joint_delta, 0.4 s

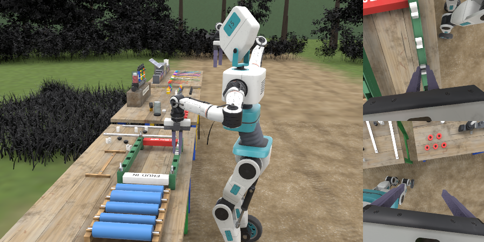R joints 8 130 19 96 -45 108 -162, 310 -403 427, 0 0 -100, 0 -100 0, 128. L joints 118 107 -118 126 83 -94 -53, 277 457 91, 0 0 -100, -96 -28 0, 17. Torso joints 368. Base. Camera -284 1879 721, 34 -89 -29, -93 -36 1

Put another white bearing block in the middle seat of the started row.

L500500499501499501501512 B500500500
